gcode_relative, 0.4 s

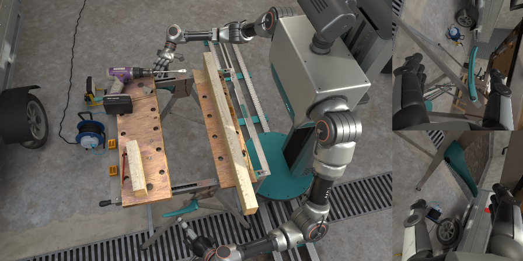R 576 -422 656, 45 70 -55, 29 46 84, 126, tips 0 -75 145, 23 74 147, 0 74 147, -23 74 147. L 580 357 584, 49 -79 -37, 20 -32 93, 126, tips 0 76 145, 23 -74 147, 0 -74 147, -23 -74 147. Camera 578 664 1817, -9 -53 -85, -98 18 -1

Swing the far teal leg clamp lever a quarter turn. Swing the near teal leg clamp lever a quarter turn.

T1 G91 G1 X20.4 Y19.7 Z-19.0
T2 G91 G1 X21.5 Y-35.3 Z-16.1
